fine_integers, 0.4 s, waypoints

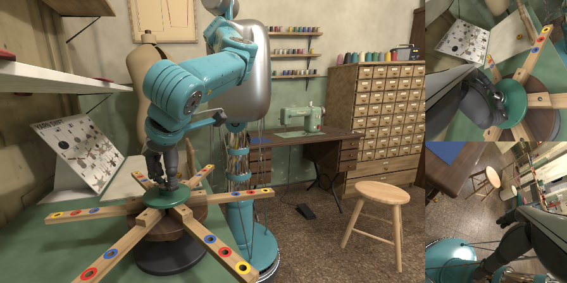R 1 -254 0, 3 28 -96, -100 -4 -4, 96, tips 15 -12 123, 21 106 124, 4 106 125. L 80 691 138, -1 1 -100, -81 58 2, 10, tips 17 -29 106, 18 -64 108, 6 -45 63. Base. Camera -113 1040 329, 23 -95 -24, -97 -22 -5
140,-25414,23,-20979,20098,2614,9600,1505,-1203,12307,2122,10564,12425,404,10632,12533,8006,69132,13848,14319,-27912,-283,999,1709,-2922,10636,1757,-6380,10808,620,-4462,6255,0,0,0

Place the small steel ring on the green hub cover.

152,-25394,27,-20982,20102,2611,9600,1500,-1198,12308,2123,10560,12426,403,10630,12534,8029,69165,13707,14324,-27907,-296,1432,1712,-2673,10678,1752,-6691,10806,620,-4464,6246,-17,11,-1
